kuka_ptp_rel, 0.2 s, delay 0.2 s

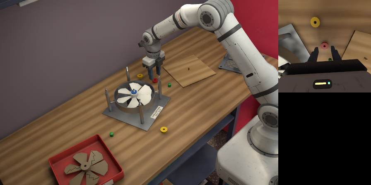R joints -3 41 88 0 51 -1, 661 35 46, 0 0 -100, 7 -100 0, 43. Torso joints 481. Camera -188 773 941, 60 -44 -66, -66 -75 -9

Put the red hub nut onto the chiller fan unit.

PTP_REL {A1 -0.01, A2 1.10, A3 0.10, A4 0.01, A5 -1.17, A6 -0.01}
